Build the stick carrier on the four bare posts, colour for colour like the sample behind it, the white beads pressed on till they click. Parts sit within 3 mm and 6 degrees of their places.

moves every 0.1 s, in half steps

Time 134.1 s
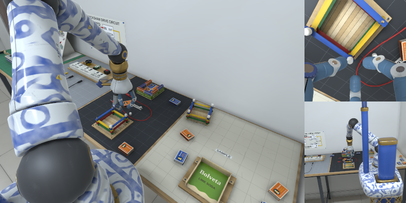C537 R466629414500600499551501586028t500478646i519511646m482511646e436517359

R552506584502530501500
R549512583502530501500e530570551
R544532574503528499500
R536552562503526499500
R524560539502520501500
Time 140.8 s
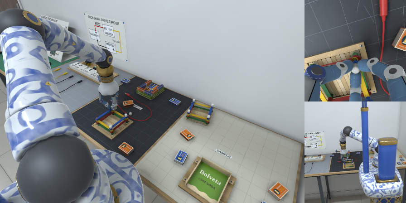C537 R449638425500600500600500510008t500488646i512506646m490506646e421532362

R500500500t500498500i501500500m499501500
R500496500t500498500i501501500m498501500
R499490502t500498500i502501500m498501500
R499490502t500498500
Rt500498500m498501500
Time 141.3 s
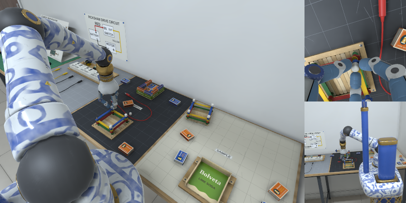C537 R449637425500600500600500510014t500485646i514508646m488508646e421531362

Rt500498500m498501500
Ri500501500
R501500498t500502500i498499500m501499501
Rt500504500i496498500m502498501
R502500496t500504500m503498500
Rt500504500i496498500m504497500
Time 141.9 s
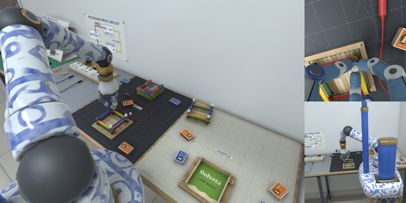C537 R449637425500600500600500510011t500487646i512507647m488507647e421531362

Rt500505500i496498500m504497500
Rt500501500i499500500m500499500
Rt500507496i489494494m510494494
Rt500515491i480488486m520489486
Rt500520487i474485479m526486480
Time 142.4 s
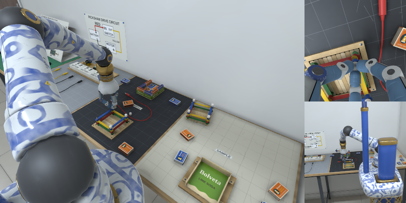C537 R449636425500600500600500510001t500492645i507504645m493504645e421531362

R500504500t500517490i478487484m521488485
R500512500t500510494i483490488m516491488
R500516500t500511494m516490488
R500518500t500512493i482489486m517489487
R500520500i481488485m518489486
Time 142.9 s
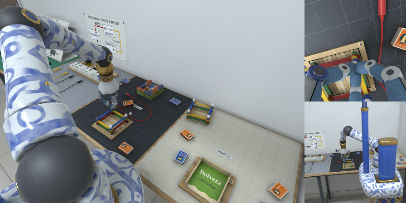C537 R449637425500600501600500510000t500493643i507505645m493504644e421531362

R500524500t500513492i480488484m519488485
Rt500514492i479487484m520488485
Rt500514491i479487483m521487484
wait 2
R500512500t500512493i481489486m518489486
R501498498t500501498i493496494m506496494
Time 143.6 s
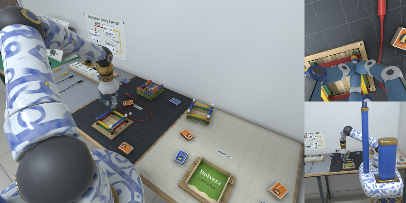C537 R449637425500600500600500510000t500493643i507504645m493504644e421531362

R511476500t500489502i508504500m492504501
R524456504499500502500t500484503i513507502m487507502
R545458507495506507500t500485504i514508504m486508504
R563478510489514510500t500492502i509505503m491505503
R569498511485520515500t500498501e560530542
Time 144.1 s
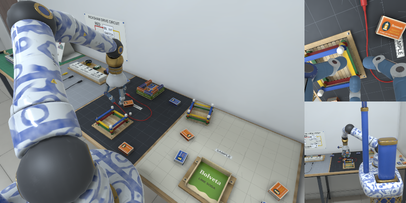C537 R460629426495600495600505503030t500477647i520511647m480511647e428528364

R563514510482524516500m499501500
R549534508482526516500
R537550505482524516500
R523556502489516510500
R513552501496508505500
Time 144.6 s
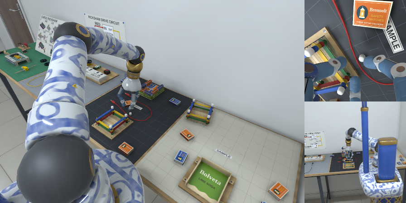C537 R470639428481597484597516484030t500477647i520512647m480512646e444542375

R503532499499502502500
hold
hold
hold
R504506495t500503500i497498500m502499500
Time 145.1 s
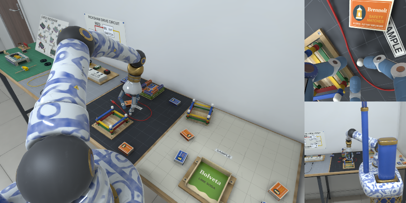C537 R470643427480597483597517483030t500477647i520512647m480512646e445545376

R507512488t500503499i496498499m503498499
R507518488t500510496i488493494m511493495
R503518493t500502500i498499500m503498500
R502518496t500506498i492495497m507496497
R501512498t500497502i504502503m497502503
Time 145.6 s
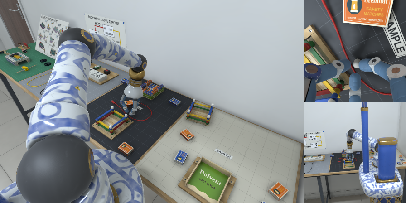C537 R471647425480597483597517483013t500484645i512507645m487507644e446546376

R500506500t500504499i495497498m505498498
R500502500t500497502i505503502m497502502
Rt500498501
Rm496502502
Rt500502500i499500501m500500501
R500500500t500502499i498499499m502499499
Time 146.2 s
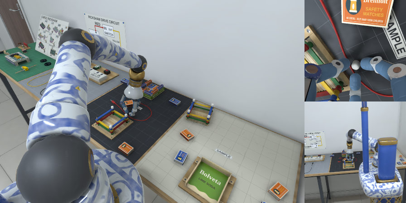C537 R471648425480597483597517483020t500482646i516509646m485509646e446547376

R500502500t500502499
Rt500499500i499500500m500499500
Rt500501500i498499500m501499500
hold
hold
Rt500500501i501500501m500500501
Rt500501500i499499500m501500500
Rt500500501i501500501m500500501
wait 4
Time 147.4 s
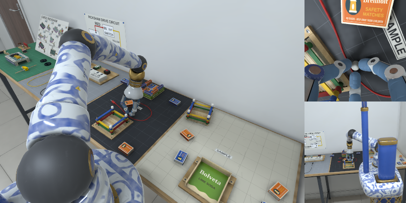C537 R471648426480597483597517483014t500485647i513507647m487507647e446547376

hold
R502500501504500495500
R505500502509500489500
R507500505511500485500
R507500505511500485500
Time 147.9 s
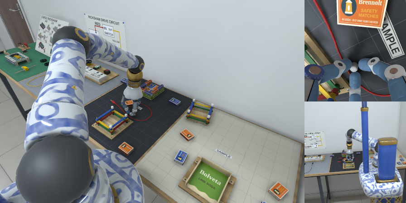C537 R472648426488599489598510483014t500485647i513507647m487507647e442545375

R507502505513500486500
R507502505513500486500
R507502505511500485500e469496491
R507500505510500487500e469498491
R503500503506500492500
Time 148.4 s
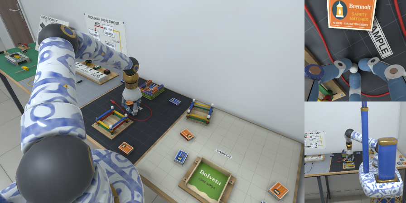C537 R474649428499600500599501484014t500485647i513507647m487507647e435543373

R504500502
hold
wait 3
R500498500t500496500i504502500m497502500
Rm496502500
R500498496
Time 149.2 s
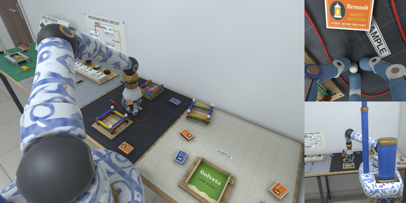C537 R475649428500600500599500484019t500482647i515508647m485508647e434543373

R499498493i502501500
R498502495m499501500
R499508497
hold
hold
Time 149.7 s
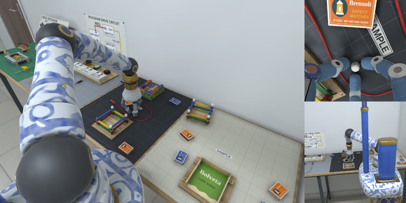C537 R474649427500600500599500484022t500481647i517509647m483510647e434542372

R500506500t500503500i498499500m503499500
Rt500505500i496498500m504498500
Rt500505500m504497500
Rt500505500i496498500m504497500
Rt500505500i496498500m504497500
Rt500505500i496498500m505497500
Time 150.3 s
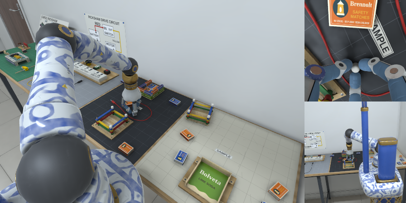C537 R474649427500600500599500484012t500487647i512507647m488507647e434542372

Rt500506500i496497500m505497500
Rt500503498i496498498m504498498
R503502499t500507495i491495494m509495494
R503490499t500511493i486492490m514492490
R498462499500496500500
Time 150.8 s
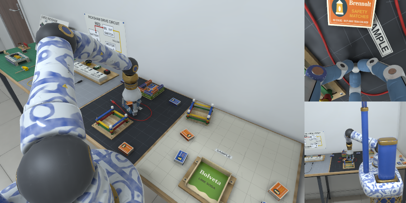C537 R474649427500600500599500484008t500489646i511506646m490506647e434542372

R493436497500492500500t500510495i487493492m513493492
R483426490500480500500
R471430483500468500500
R455444473500462500500
R442460468500460500500e466454459
